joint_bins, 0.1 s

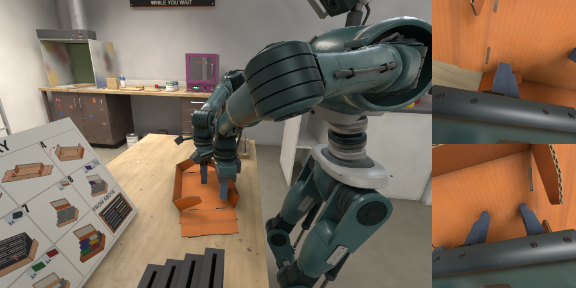R joints 76 7 -104 78 -100 73 -116, 445 18 15, 0 0 -100, 17 -99 0, 54. L joints 87 39 -118 113 -105 64 89, 372 151 28, 0 0 -100, 18 -98 0, 0. Torso joints 459. Base. Camera 372 702 399, 4 -93 -36, -100 -5 2

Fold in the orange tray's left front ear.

128 128 128 128 128 128 128 125 128 127 128 130 127 129 131 0 128 128 128 128
